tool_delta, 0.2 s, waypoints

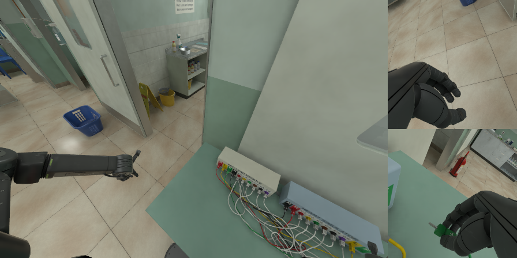R 675 747 -65, 13 99 11, 80 -4 -60, 8, tips 12 28 104, 20 48 105, 6 49 105, -9 36 47, -18 35 43. L -309 640 301, 29 95 8, 93 -26 -25, 17, tips 13 -24 105, 20 -54 105, 5 -54 105, -8 -33 56, -18 -33 50. Base. Camera 813, 0 71 70, 100 0 0

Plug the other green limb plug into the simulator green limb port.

R509498517501500497492t502516494i498490496m499492496r501498501l501499500 L500500500501500499501t500501500i500500500m500500500r500500500l500500500 B500500500
